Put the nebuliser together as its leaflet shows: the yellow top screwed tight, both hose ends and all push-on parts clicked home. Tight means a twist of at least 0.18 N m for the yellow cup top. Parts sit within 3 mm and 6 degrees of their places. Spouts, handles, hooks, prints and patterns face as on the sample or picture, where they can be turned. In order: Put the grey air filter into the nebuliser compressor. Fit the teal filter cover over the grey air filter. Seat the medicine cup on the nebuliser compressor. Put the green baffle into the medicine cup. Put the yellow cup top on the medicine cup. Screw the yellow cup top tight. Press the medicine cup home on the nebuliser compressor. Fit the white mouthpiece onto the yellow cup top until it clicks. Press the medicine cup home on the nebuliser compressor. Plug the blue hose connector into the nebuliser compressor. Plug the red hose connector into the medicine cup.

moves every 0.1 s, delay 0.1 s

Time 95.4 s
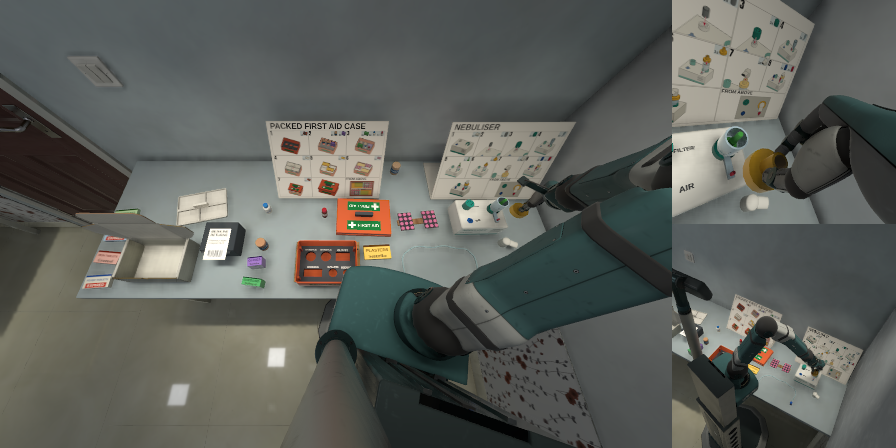C567 R645649331500600499577501564007t516531624i516562625m507544564e578534271

R503512528
R501515513
R499511504
R499504501
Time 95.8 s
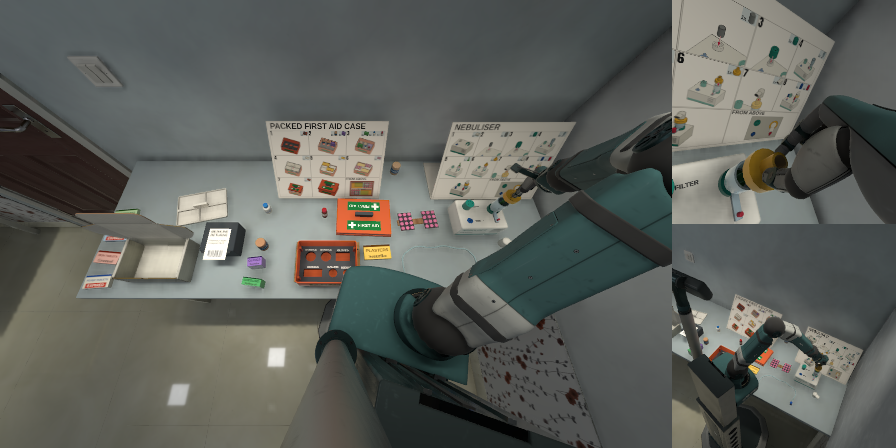C567 R647654344499600500573501568007t516531624i516562625m507545564e583539279

R499501500500499499500
hold
R500500500500500500500
hold
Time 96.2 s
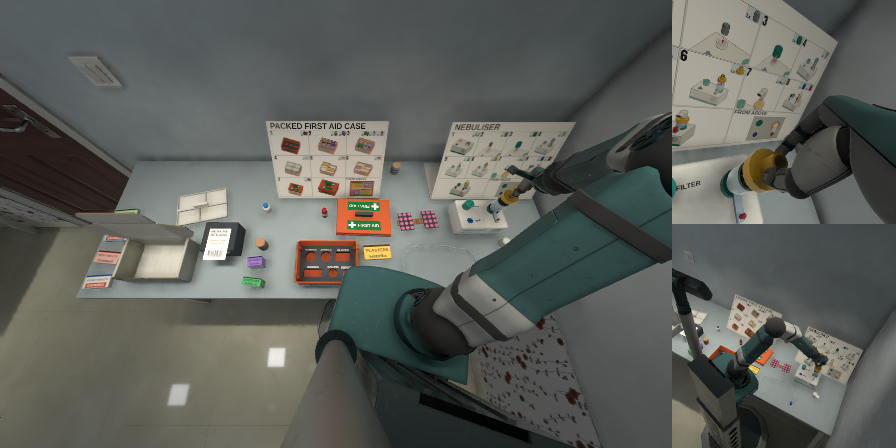C567 R647655344500600500573500569007t516531624i516562625m507545564e584539280

R500501500
R500503500501500499500
R500504500501499498500
R500504500
R500504500500499499500
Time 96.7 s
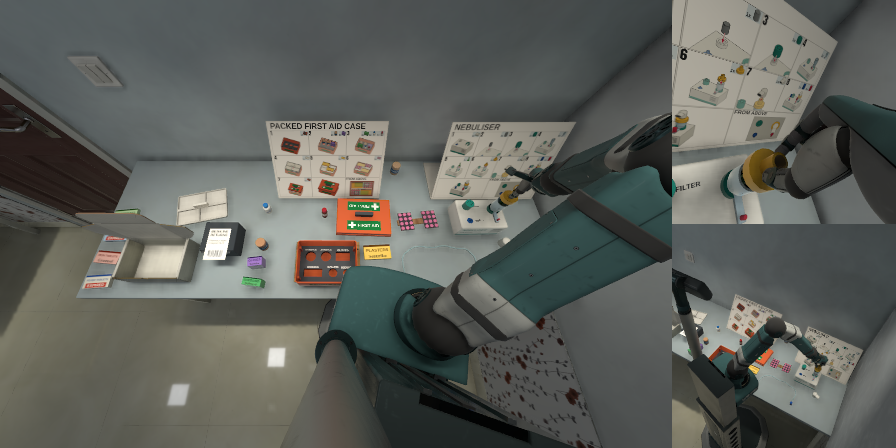C567 R647656344501600501573498569007t516531624i516562625m507545564e584539280

R500505500501500499500
R500505500
R500505500500500500500
R500505500
